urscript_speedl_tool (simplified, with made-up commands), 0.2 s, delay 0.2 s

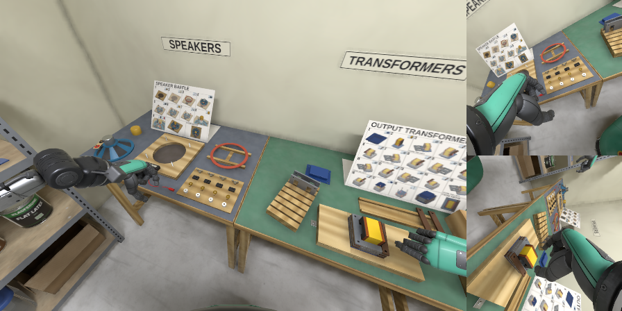R 471 485 172, 17 79 60, -96 0 27, 26, tips 15 18 124, 15 75 126, 6 43 74, -10 40 66, -21 39 60. L -245 420 308, 17 98 -4, -26 1 -97, 26, tips 15 -18 125, 15 -75 126, 6 -43 74, -10 -40 66, -22 -39 60. Base. Head 0 42. Camera 649, 0 68 74, 100 0 0

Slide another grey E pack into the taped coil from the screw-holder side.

right: speedl(in_tool([-0.135, 0.193, -0.002, 0.32, 0.21, 0.29]), a=5)
right: rq_move(187)
right: set_thumb([0.000, 0.000, 0.000])
right: set_index([0.000, 0.000, 0.000])
right: set_middle([0.000, 0.000, 0.000])
right: set_ring([0.000, 0.000, 0.000])
right: set_little([0.000, 0.000, 0.000])
left: speedl(in_tool([0.000, 0.000, 0.000, 0.00, 0.00, 0.00]), a=5)
left: rq_move(186)
left: set_thumb([0.000, 0.000, 0.000])
left: set_index([0.000, 0.000, 0.000])
left: set_middle([0.000, 0.000, 0.000])
left: set_ring([0.000, 0.000, 0.000])
left: set_little([0.000, 0.000, 0.000])
set_base([0.000, 0.000, 0.00])
set_head([0.00, 0.00])
